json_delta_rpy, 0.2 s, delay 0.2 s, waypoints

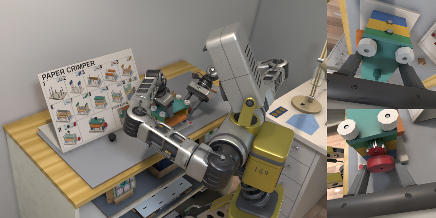R 348 -316 61, 25 70 -67, 94 -33 0, 49. L 400 -169 113, -13 -38 -91, 94 -33 1, 71. Base. Camera -97 1053 1016, 31 -77 -56, -89 -44 10

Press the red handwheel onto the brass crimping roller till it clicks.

{"right": {"position": {"x": 3.2, "y": 5.8, "z": 0.0}, "rotation": {"roll": -0.5, "pitch": 0.2, "yaw": 0.3}, "grip": 0.36}, "left": {"position": {"x": -0.4, "y": 0.1, "z": -0.4}, "rotation": {"roll": -0.2, "pitch": 0.4, "yaw": 0.0}, "grip": 0.55}, "base": {"forward": -0.1, "left": 0.0, "turn_left": 0.0}}
